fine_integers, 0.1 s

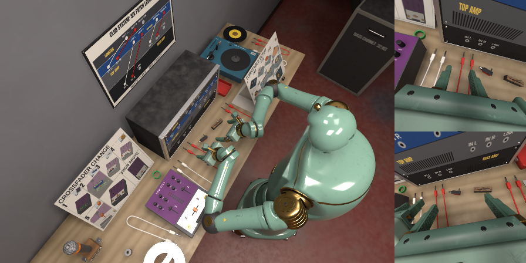R 463 -16 170, 68 1 -74, 0 -100 -1, 110. L 502 138 129, 68 2 -73, 2 -100 -1, 41. Base. Camera 257 554 1298, 25 -39 -89, -84 -54 0
46311,-1560,16995,-29204,23,-11365,11000,50248,13808,12867,-29130,-233,-11439,4074,0,0,0

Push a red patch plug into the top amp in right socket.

46324,-1565,16990,-29201,22,-11366,11000,51138,12673,8604,-29085,-183,-11479,3222,1,6,0
